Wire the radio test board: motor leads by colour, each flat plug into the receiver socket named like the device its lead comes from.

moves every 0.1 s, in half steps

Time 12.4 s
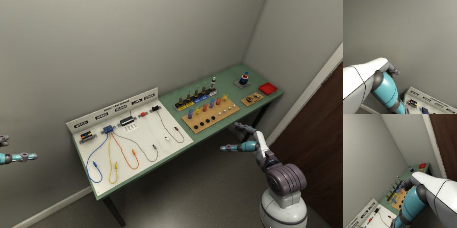C550 R572667363429548551559501581119t521486652i530630654m506630655e618744265 L378653336538561569589497454119t521513652i530370654m506370654e318687217

hold
R500496500 L500496500e504504505
R500486500e500488500 L500486500e511512516
R501474498e501476502 L501472498e515510523
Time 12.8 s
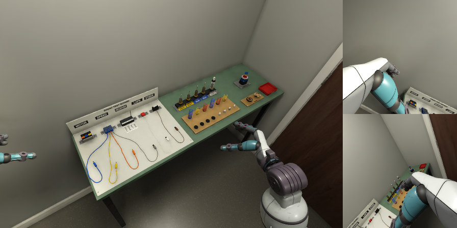C550 R572665363429548551559501581119t521486652i530630654m506630655e618743265 L378650336538561569589497454119t521513652i530370654m506370654e319688219

R501462498e501466502 L501462498e518500526
R500452500e503456503 L500452500e519490526
R500444500e504448507 L500444500e520482528
R500446500500500500500e504450505 L502446499e519478524
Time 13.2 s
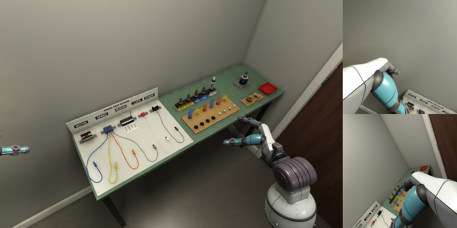C550 R572654362429548552559501581119t521486652i530630654m506630655e618733266 L378639336538561569589497454119t521513652i530370654m506370654e323686224

R500452500e501456504 L502452499e515476517
R500456500e501460502 L501456502501500502500e514474513
R500458500e498460501 L498456501e513474509
R500458500e498462501 L500458500e513472509
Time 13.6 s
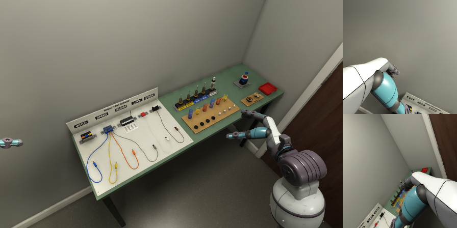C550 R572644362429548551559501581119t521486652i530630654m506630655e619723267 L378629336538561569589498454119t521513652i530370654m506370654e327680228

R500454500e499460502 L500456500e513472511
R500456500e499460502 L500456500e513472511
R500456500e498460501 L502458499e513472511
R500456500e496460501 L500456500e515472510
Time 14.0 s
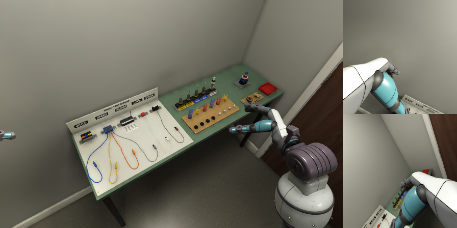C550 R572634362429547552559501581119t521486652i530630654m506630655e618714268 L378619336538561569589498454119t521513652i530370654m506370654e330674230

R500454500e496458501 L500454500e518472512
R500458500e494460500 L501460502e520476511
R500468500e490468494 L501470502e520482505
R499480502e490478492 L499482502e520492505
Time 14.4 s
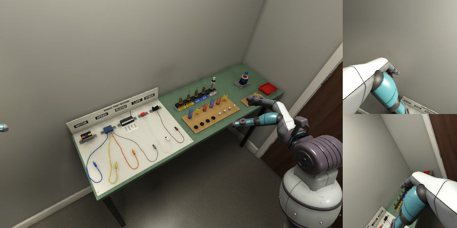C550 R572626362429548551559501581119t521486652i530630654m506630655e617705268 L378611336538561569589498454119t521513652i530370654m506370654e334669232

R499494502e493490496 L499496502e519508509
L499504504499500498500e514512513
Le506506509
L500496500
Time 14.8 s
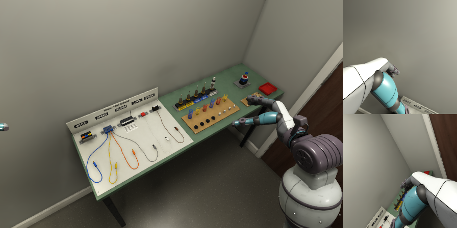C550 R571626363429548551559501581119t521486652i530630654m506630655e616705267 L378612337539561569589497454119t521513652i530370654m506370654e337671233

hold
hold
B500499500
B501496501
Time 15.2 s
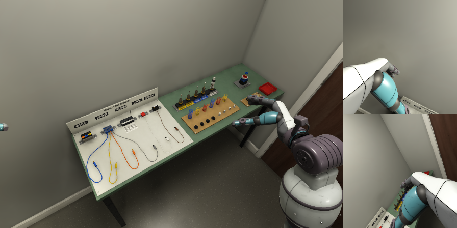C550 R572626363429548552559501581119t521486652i530630654m506630655e616704267 L378611336539561569589497454119t521513652i530370654m506370654e337670233

B502492503
B502487504
B503483505
B503480506
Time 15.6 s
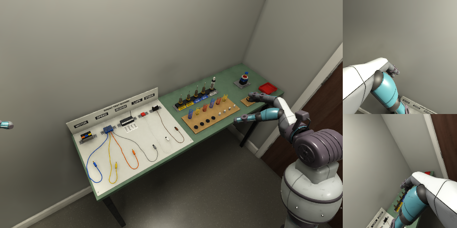C550 R574626367428548551558501582119t521486652i530630654m506630655e619704271 L381611338538561570589497455119t521513652i530370654m506370654e341670234

B504477507
B505474508
B505471509
B505469510
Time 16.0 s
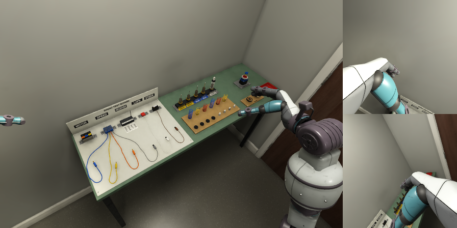C550 R579626376427548549556501583119t521486652i530630654m506630655e627704281 L387611342536561571590497457119t521513652i530370654m506370654e349670237

B506467510
B507465511
B507463511
B507462512
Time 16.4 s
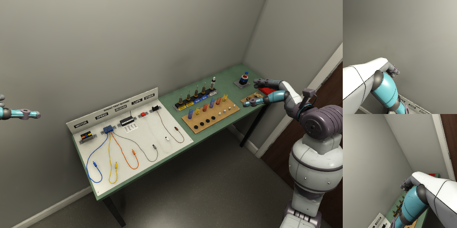C550 R586626388425548546553501585119t521486652i530630654m506630655e636704294 L395611347533561572592497460119t521513652i530370654m506370654e360670241

B507462512
B507462512
B507462512
B507463512
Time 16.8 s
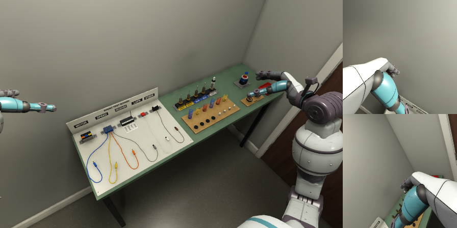C550 R593626400424548543550501587119t521486652i530630654m506630655e646704309 L403611353531561573593497464119t521513652i530370654m506370654e372670246

B507464511
B506465510
B506467510
B505469510
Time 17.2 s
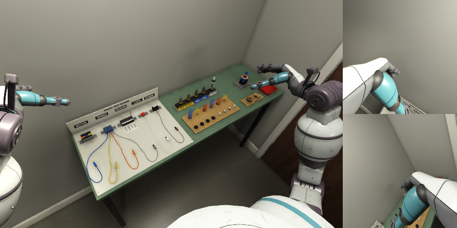C550 R599626412422548541547501588119t521486652i530630654m506630655e655704322 L410611359528561574594497466119t521513652i530370654m506370654e383670251

B505472509
B505475508
B504478507
B503481506
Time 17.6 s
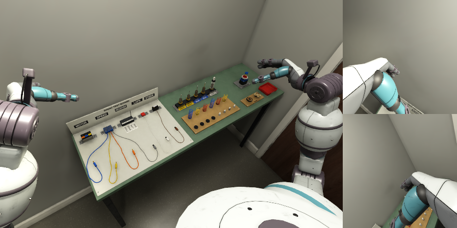C550 R602626421421548539545501589119t521486652i530630654m506630655e661704333 L415611363527561575595497469119t521513652i530370654m506370654e391670254

B503485504
B502488503
B501492502
hold
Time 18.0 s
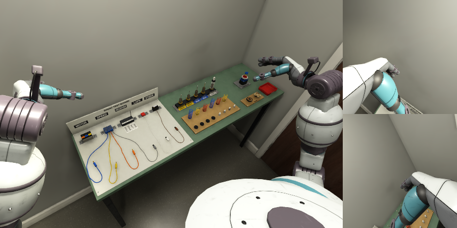C550 R604626424421548538544501590119t521486652i530630654m506630655e664704338 L418611365526561575595497470119t521513652i530370654m506370654e394670256

hold
hold
hold
hold
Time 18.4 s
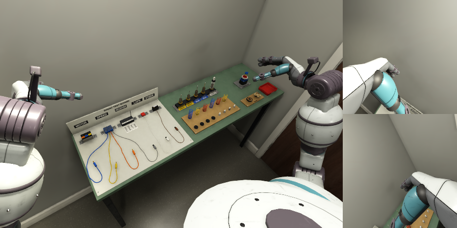C550 R603626424421548539544501590119t521486652i530630654m506630655e663704338 L417611365526561575595497470119t521513652i530370654m506370654e394670256

hold
hold
Ri498500500m500488500
Ri495500500m500458491
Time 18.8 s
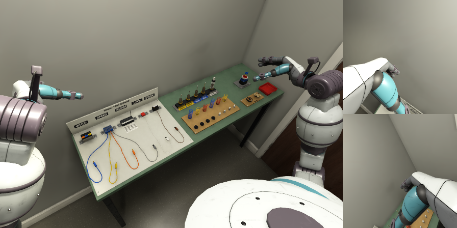C550 R604626424421548539544501590119t521486652i529630654m506624655e664704338 L417611365526561575595497470119t521513652i530370654m506370654e394670256

Ri493500499m501433464
Ri494500499m503440445
Rm501467453
Rm500490474
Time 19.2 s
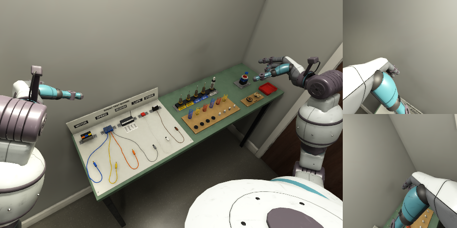C550 R604626424421548539544501590086t521486652i522629653m508556601e664704338 L417611365526561575595497470119t521513652i530370654m506370654e394670256

Rm501497491
Rm501499494
hold
Rm500500498
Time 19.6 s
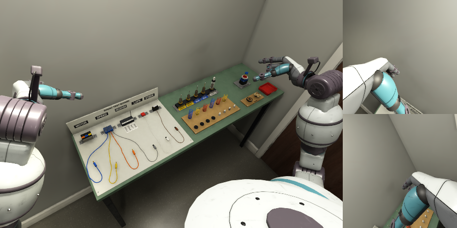C550 R604626424421548539544501590085t521486652i522629653m509554593e664704338 L417611365526561575595497470119t521513652i530370654m506370654e394670256

Li498500500m500515500
Li495500500m500548488
Li493500499m502569459
Li494500499m503557442
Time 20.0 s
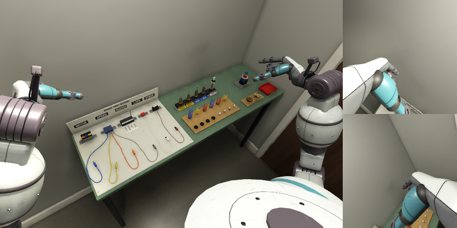C550 R604626424421548539544501590085t521486652i522629653m508554593e664704338 L417611365526561575595497470093t521514652i524371653m506430630e394670256

Lm503528452
Lm501507476
Lm500501493
hold
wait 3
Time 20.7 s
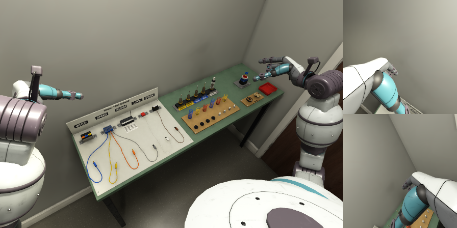C550 R604626424421548539544501590085t521486652i522629653m508554593e664704338 L417611365526561575595497470086t521514652i522371653m508445594e394670256

R484516509498494499500t500501500i499493502 L502504516500506515500t500499500i499507502
R468532519496488495500t500504501i499488502 L506510531502510529500t500496501i499512502
R453546527494484493500t500507502i500486502 L508514537503512534500t500493502i500514502
R444552530494480493500t500510501i500488500 L508516535503514534500t500490501i500513500
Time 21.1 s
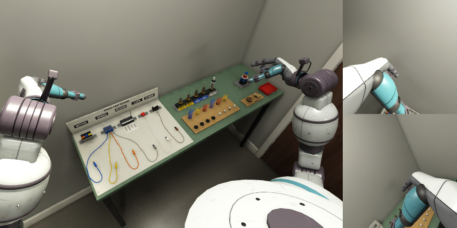C550 R597632427420551531537502593076t522490653i521618655m508554593e663704338 L418613370520564574592513464076t522510653i521382655m508445593e394670255

R437554527494476493500t500511501i500489500 L506516531501514533500t500489501i500511500
R432556525496476493500t500511500i500489499 L506518529501512533500t500489500i500510500
R427556522496476495500t499510499i500489493 L507520527501512533500t500490499i500510500
R425556520496476495500t500510500i502489488 L507524525501514533500t500490500i500511500
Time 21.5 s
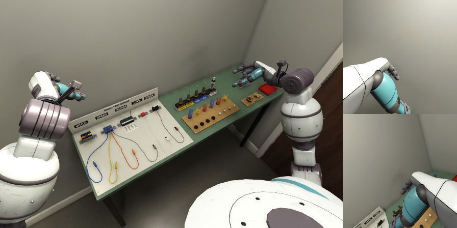C550 R583645432419556514520504598055t522503654i522603653m508554593e662705339 L419617377510568572582536455056t522497654i521396655m508445593e394671253

R424554517498474494500t500509499i503491484 L506526523501514533500t500490500i500511500
R423554515498474494500t501509494i503491487 L506528521499514534500t500490500i501511500e494502477
R420552511498474494500t502511486i502491492 L508528521498514532500t500490500i501511500e493500475
R419548507500476494500t502511482i501490497 L505528519498514532500t500490500i501512500
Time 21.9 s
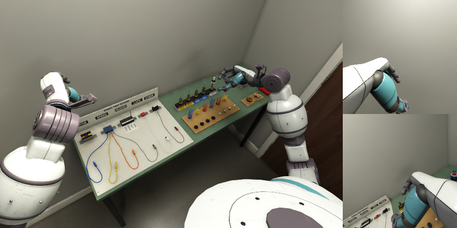C550 R566657434420560497501506600036t523516648i525590636m508554593e659704343 L420623381499570571565554447037t522485653i522409655m508445593e393671249

R418548504500476494500t501509485i501490499 L507532517499514534500t500490500i501512500
R418548502501474496500t500509492i500495500e468506527 L506536515499514534500t499490500i500505500
R417548500501474496500t500509497i500495500e462510527 L508538512498516532500t500490500i501505500
R414546496503476495500t500509499i500497500 L507538511496516530500t500489500
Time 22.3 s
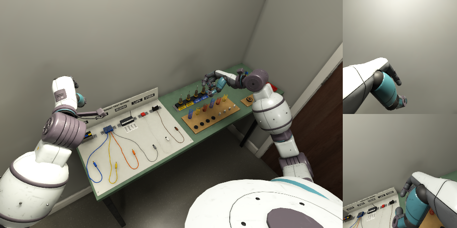C550 R548668434425564482482506598019t524528633i526581635m508554593e653704349 L422631385489570570544567440021t521473654i523419655m508445593e392673244

R415542492503476495500 L506538509496516532500t500496500i500501500
R414544488503474497500t500502500i500499500 L506542507496516532500t500491498i501511498m500500498
R413542486503474497500t500502500 L507544504496516532500t500499500i500501500m500500499
R415540486503474497500 L509548502496516530500t500496500e492496465
